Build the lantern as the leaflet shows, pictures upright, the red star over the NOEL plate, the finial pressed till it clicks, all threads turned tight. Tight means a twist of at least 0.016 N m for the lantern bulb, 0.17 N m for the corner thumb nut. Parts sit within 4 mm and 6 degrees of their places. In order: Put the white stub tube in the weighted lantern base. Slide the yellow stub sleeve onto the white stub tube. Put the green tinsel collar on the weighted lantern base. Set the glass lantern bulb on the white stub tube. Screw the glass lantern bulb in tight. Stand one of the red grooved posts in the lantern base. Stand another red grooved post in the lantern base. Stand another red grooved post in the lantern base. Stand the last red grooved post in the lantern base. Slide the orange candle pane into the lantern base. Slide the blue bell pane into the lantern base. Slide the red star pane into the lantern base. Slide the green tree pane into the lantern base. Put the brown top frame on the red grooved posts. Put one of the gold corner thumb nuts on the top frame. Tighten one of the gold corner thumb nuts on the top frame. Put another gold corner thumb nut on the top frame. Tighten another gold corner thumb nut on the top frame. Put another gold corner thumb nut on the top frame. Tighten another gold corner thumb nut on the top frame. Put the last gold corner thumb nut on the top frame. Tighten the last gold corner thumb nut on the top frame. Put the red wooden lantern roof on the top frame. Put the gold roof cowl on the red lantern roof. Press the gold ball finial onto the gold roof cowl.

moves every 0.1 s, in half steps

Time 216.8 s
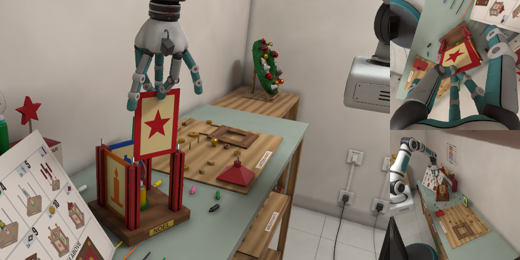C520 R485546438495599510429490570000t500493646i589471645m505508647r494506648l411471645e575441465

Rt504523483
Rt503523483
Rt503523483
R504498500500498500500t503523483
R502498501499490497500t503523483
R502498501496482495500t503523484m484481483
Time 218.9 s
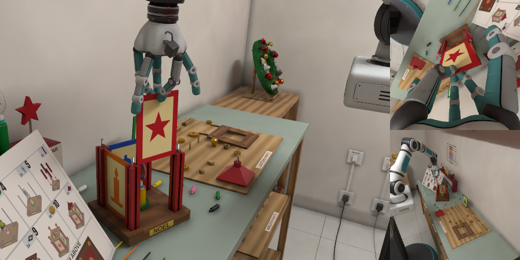C520 R485548438497600508422493563000t500493646i589471645m505508647r494506648l411471645e574441466

Rt502523483
R504498500t502523483
Rt502523483
Rt502523483
Rt502523483r520471471
Rt502523483
Rt502523483
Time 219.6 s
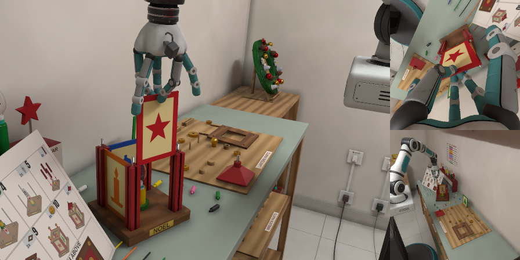C520 R485548438497600508422493563000t500493646i589471645m505508647r494506648l411471645e574441466

Rt502523483
Rt502523483
Rt502523483
Rt502523483
Rt502523483
R502510501t501523483
R502530501t501523483
R503552502t501523483
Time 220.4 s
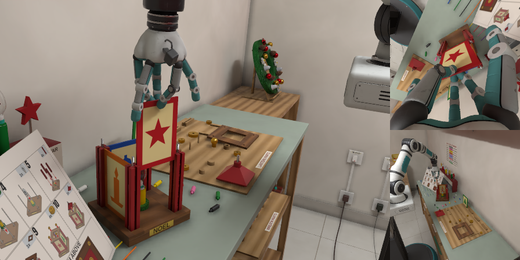C520 R485552438497600508422493563000t500493646i589471645m505508647r494506648l411471645e573443465

R503566502t501523483
R503574502t501523483
R503576502t501523483
R503576502
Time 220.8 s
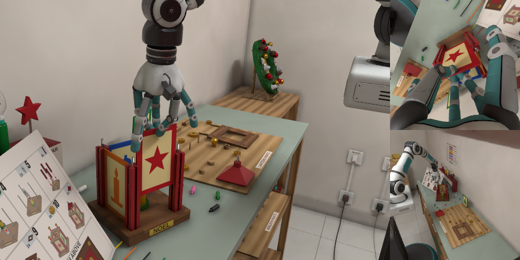C520 R485569438497600508422493563000t500493646i589471645m505508647r494506648l411471645e568449463

R503576502
R503566502
R503550502
R502534501
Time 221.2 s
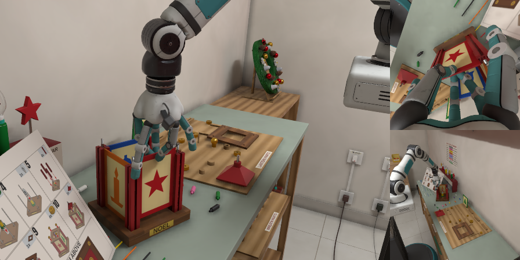C520 R485582438497600508422493563000t500493646i589471645m505508647r494506648l411471645e563456462

R503524499
R504516500
hold
hold
R502500501t501523484m486481484
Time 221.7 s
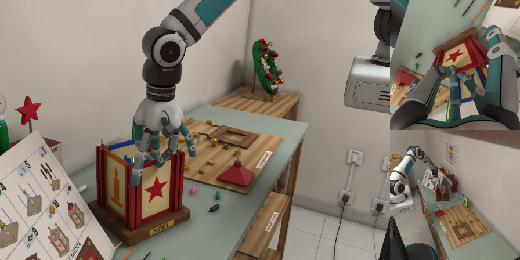C520 R485585438497600508422493563000t500493646i589471645m505508647r494506648l411471645e562458461

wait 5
Rt500512493m493490493r511484488
Rt500501500m500499500r500499500
Rt500499500m500501500r500501500
Rm500500499r500500499
Rt500499499m500500499r500500499
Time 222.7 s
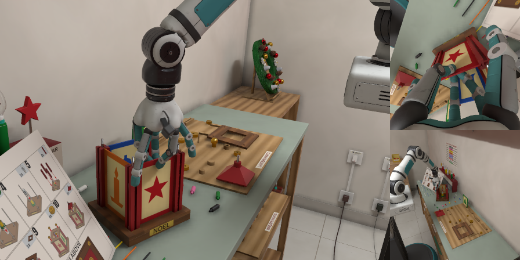C520 R485585438497600508422493563005t500491647i589471645m506509648r492507649l411471645e562458461

Rm500500499r500500499
Rt500496499i502499499m502503499r498503499l498499499
R503492502t500491499i512496493m504505499r496507499l489496494
R502472501t500490500i513496492r497507499l484495491
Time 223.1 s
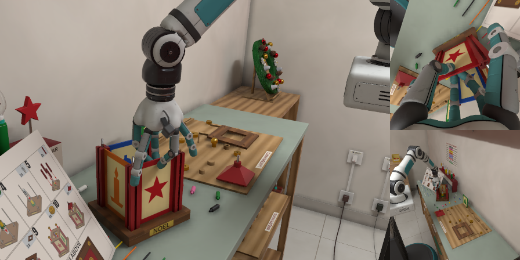C520 R485584438497600508422493563014t500485646i595469642m508512647r490511647l405469642e562458461

R501448505t500495501i515495490
R498426527i512496492l488496491
R493418554498496499500i509497493r500501500l491497493
R485440587498494499500i507498494
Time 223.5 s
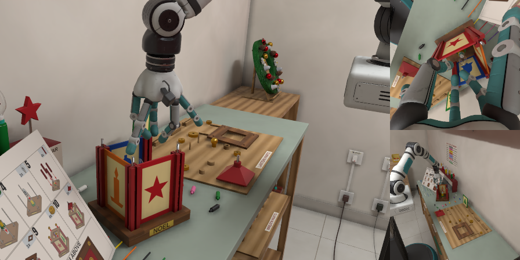C520 R484570446497600507421493561020t500482647i610464632m510515647r489515647l390464632e566450466

R480474610498492499500l496499496
R476500621498492499500i502499498l498499498
R475508623499490502500
R477510622499490502500
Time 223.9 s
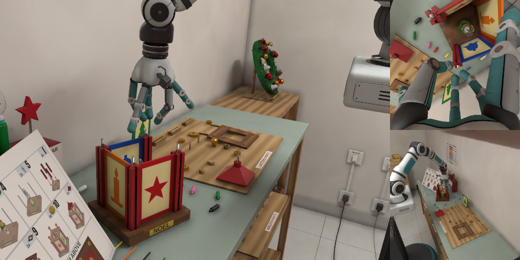C520 R479570472496600505417494556020t500482647i608465633m510515647r489515647l387463629e565449477

R479510623500492500500i504499496
R476510624500492500500
R477512622499490502500
R477510622499490502500
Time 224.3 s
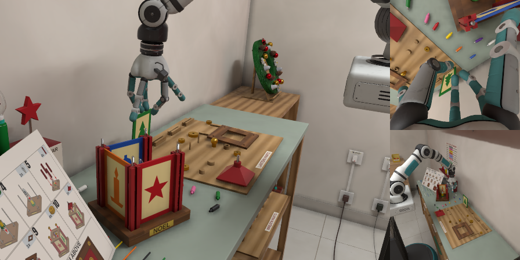C520 R474573498496600503414495550020t500482647i608465633m510515647r489515647l387463629e561452490

R477510622501490503500
R476510624502492501500
R476510621500492500500
R476508617499492502500
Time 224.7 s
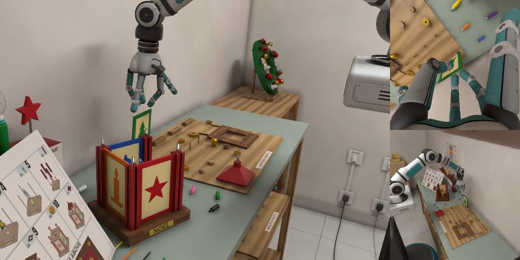C520 R468575524496600503410495544020t500482647i608465633m510515647r489515647l387463629e558460502

R481508605499492502500
R489520573
R496530537502498501500
R500522512502498501500
